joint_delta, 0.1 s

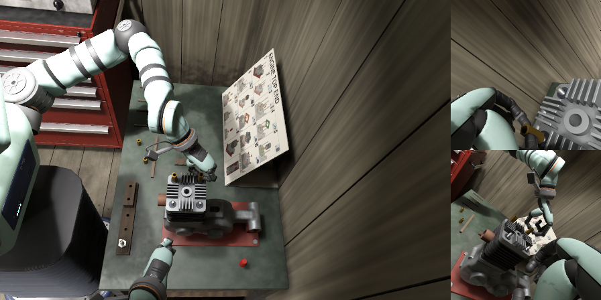R joints 70 80 -28 112 138 -78 5, 475 -185 1081, 8 20 -98, 36 91 21, 14, tips 14 20 91, 14 58 92, 6 36 62. L joints 111 56 -76 104 98 -76 75, 557 36 1049, 6 -4 -100, -89 44 -7, 4, tips 14 -26 90, 16 -47 92, 6 -38 53. Torso joints 180. Base. Camera 512 -331 1797, 12 51 -85, 99 -2 13

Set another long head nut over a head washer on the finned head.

R500501500501500500500499t500500500i500500500m500500500 L433503576440629551142497t502490496i501510494m500500500 B500500500
